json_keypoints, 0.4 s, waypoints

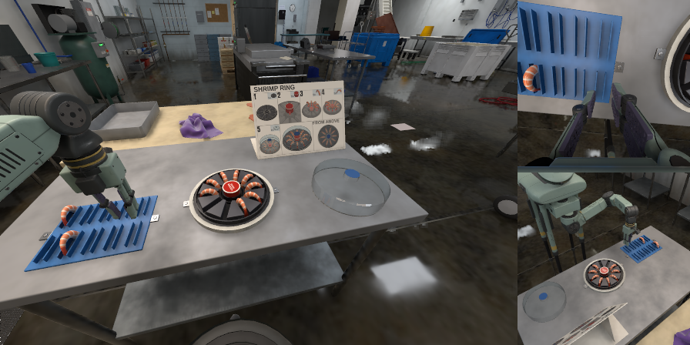R 604 248 950, 0 -1 -100, 11 -99 1, 27. Base. Camera 240 -18 1312, 76 -17 -63, -21 -98 0
{"arm": {"points": [604.5, 248.6, 1069.7, 601.9, 271.3, 949.5, 607.0, 224.3, 949.8]}, "base": [0.0, 0.0, 0.000]}

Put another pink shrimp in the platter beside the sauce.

{"arm": {"points": [599.4, 398.6, 1058.4, 599.5, 422.5, 938.5, 599.5, 375.3, 938.3]}, "base": [0.1, 0.0, 0.000]}
